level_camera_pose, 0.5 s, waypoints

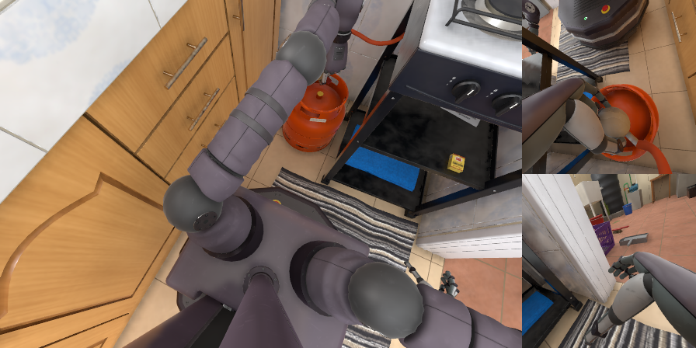R 588 865 -29, 25 55 80, 96 -4 -27, 114, tips 15 -24 137, 21 109 141, 4 109 141, -13 110 136, -28 111 118. L 229 660 681, -4 90 44, -4 -45 89, 39, tips 16 -4 140, 15 -79 140, 7 -38 65, -9 -36 58, -23 -35 52. Camera 1081, 0 93 36, 100 0 0
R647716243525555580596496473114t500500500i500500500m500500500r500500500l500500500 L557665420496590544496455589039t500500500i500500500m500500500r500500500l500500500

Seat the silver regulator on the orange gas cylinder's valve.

L552667422491584554537453580024t501468495i503534490
